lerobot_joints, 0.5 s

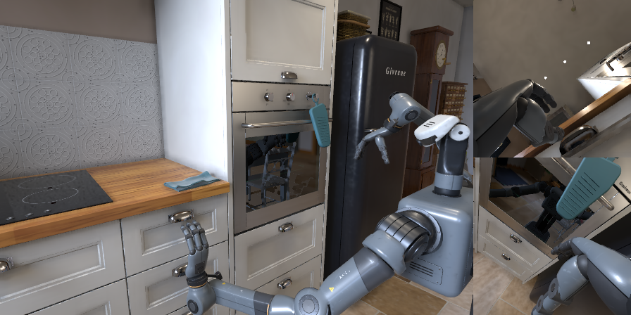R joints 120 91 -59 119 -71 101 -120, 343 -130 977, 0 0 -100, 100 0 0, 96, tips 17 -13 122, 29 106 123, 6 107 125, -18 107 121. L joints 19 43 -1 55 40 88 18, 552 583 804, 74 2 67, 67 -1 -74, 40, tips 17 -19 124, 26 -75 125, 6 -75 124, -15 -75 121. Torso joints 313. Camera -194 946 1201, 79 -58 -19, -60 -80 -1
{"right_j1.pos": 119.8, "right_j2.pos": 90.6, "right_j3.pos": -59.1, "right_j4.pos": 119.1, "right_j5.pos": -71.1, "right_j6.pos": 100.9, "right_j7.pos": -120.1, "right_grip.pos": 100, "right_thumb_x.pos": 16.8, "right_thumb_y.pos": -12.7, "right_thumb_z.pos": 121.9, "right_index_x.pos": 29.1, "right_index_y.pos": 106.0, "right_index_z.pos": 123.5, "right_middle_x.pos": 5.6, "right_middle_y.pos": 107.0, "right_middle_z.pos": 124.6, "right_ring_x.pos": -18.0, "right_ring_y.pos": 106.8, "right_ring_z.pos": 121.1, "left_j1.pos": 18.5, "left_j2.pos": 43.4, "left_j3.pos": -0.7, "left_j4.pos": 54.8, "left_j5.pos": 40.4, "left_j6.pos": 88.2, "left_j7.pos": 17.7, "left_grip.pos": 42, "left_thumb_x.pos": 16.6, "left_thumb_y.pos": -18.7, "left_thumb_z.pos": 123.7, "left_index_x.pos": 26.1, "left_index_y.pos": -75.2, "left_index_z.pos": 125.0, "left_middle_x.pos": 5.6, "left_middle_y.pos": -75.2, "left_middle_z.pos": 124.3, "left_ring_x.pos": -15.1, "left_ring_y.pos": -75.0, "left_ring_z.pos": 121.1, "t1.pos": 312.8}

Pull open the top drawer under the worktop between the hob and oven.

{"right_j1.pos": 119.8, "right_j2.pos": 90.7, "right_j3.pos": -59.1, "right_j4.pos": 119.1, "right_j5.pos": -71.1, "right_j6.pos": 100.8, "right_j7.pos": -120.1, "right_grip.pos": 100, "right_thumb_x.pos": 16.8, "right_thumb_y.pos": -12.7, "right_thumb_z.pos": 121.9, "right_index_x.pos": 29.1, "right_index_y.pos": 105.9, "right_index_z.pos": 123.5, "right_middle_x.pos": 5.6, "right_middle_y.pos": 107.0, "right_middle_z.pos": 124.6, "right_ring_x.pos": -18.0, "right_ring_y.pos": 106.8, "right_ring_z.pos": 121.1, "left_j1.pos": 30.2, "left_j2.pos": 42.0, "left_j3.pos": -5.6, "left_j4.pos": 40.6, "left_j5.pos": 40.1, "left_j6.pos": 91.6, "left_j7.pos": 20.2, "left_grip.pos": 42, "left_thumb_x.pos": 16.7, "left_thumb_y.pos": -18.5, "left_thumb_z.pos": 123.7, "left_index_x.pos": 25.7, "left_index_y.pos": -75.2, "left_index_z.pos": 125.0, "left_middle_x.pos": 5.6, "left_middle_y.pos": -75.2, "left_middle_z.pos": 124.3, "left_ring_x.pos": -14.7, "left_ring_y.pos": -74.9, "left_ring_z.pos": 121.0, "t1.pos": 312.8}
